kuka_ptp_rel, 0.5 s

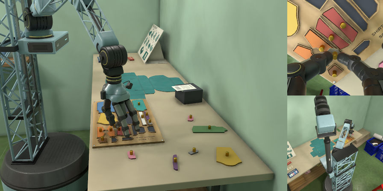R joints 53 62 -1 69 1 50 -11, 550 -677 58, -1 1 -100, 73 -68 -1, 6, tips 0 -16 176, 30 95 176, 0 13 178, -30 98 175. Torso joints 551. Base. Camera 649 -1738 582, 2 93 -36, 100 -2 0

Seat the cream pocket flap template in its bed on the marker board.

PTP_REL {A1 1.15, A2 4.15, A3 -1.00, A4 -8.09, A5 1.15, A6 3.91, A7 2.59}
GRIP(0.0)
